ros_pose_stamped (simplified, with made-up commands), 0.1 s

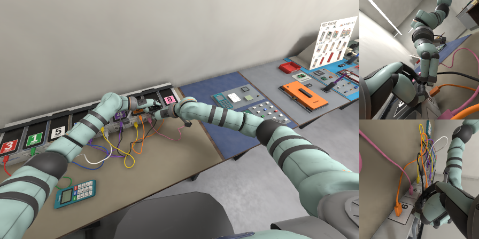R 552 24 822, 69 21 -69, -25 97 5, 0, tips 17 34 89, 17 43 89, 6 37 54. L 565 22 828, 6 -51 -86, -21 84 -50, 2, tips 16 -28 91, 16 -47 91, 5 -37 53. Base. Head -9 46. Camera 150 -13 1330, 57 -10 -82, -15 -99 2
right_pose: {position: {x: 0.5522, y: 0.0236, z: 0.8221}, orientation: {x: -0.107, y: 0.913, z: 0.072, w: 0.388}}
right_gripper: {position: 0.0000}
right_thumb: {thumb_x: 0.0167, thumb_y: 0.0345, thumb_z: 0.0888}
right_index: {index_x: 0.0166, index_y: 0.0425, index_z: 0.0892}
right_middle: {middle_x: 0.0055, middle_y: 0.0368, middle_z: 0.0535}
left_pose: {position: {x: 0.5652, y: 0.0224, z: 0.8279}, orientation: {x: 0.107, y: -0.959, z: 0.263, w: 0.001}}
left_gripper: {position: 0.0018}
left_thumb: {thumb_x: 0.0162, thumb_y: -0.0277, thumb_z: 0.0907}
left_index: {index_x: 0.0160, index_y: -0.0469, index_z: 0.0914}
left_middle: {middle_x: 0.0054, middle_y: -0.0373, middle_z: 0.0531}
base: {forward: 0.0000, left: 0.0000, turn_left: 0.000}
head: {pan: -0.149, tilt: 0.798}

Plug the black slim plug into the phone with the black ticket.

right_pose: {position: {x: 0.5554, y: 0.0241, z: 0.8224}, orientation: {x: -0.107, y: 0.913, z: 0.072, w: 0.387}}
right_gripper: {position: 0.0002}
right_thumb: {thumb_x: 0.0147, thumb_y: 0.0305, thumb_z: 0.0898}
right_index: {index_x: 0.0156, index_y: 0.0475, index_z: 0.0912}
right_middle: {middle_x: 0.0055, middle_y: 0.0368, middle_z: 0.0555}
left_pose: {position: {x: 0.5658, y: 0.0226, z: 0.8261}, orientation: {x: 0.099, y: -0.959, z: 0.264, w: 0.004}}
left_gripper: {position: 0.0000}
left_thumb: {thumb_x: 0.0122, thumb_y: -0.0407, thumb_z: 0.0837}
left_index: {index_x: 0.0185, index_y: -0.0330, index_z: 0.0806}
left_middle: {middle_x: 0.0054, middle_y: -0.0374, middle_z: 0.0531}
base: {forward: 0.0001, left: 0.0000, turn_left: 0.000}
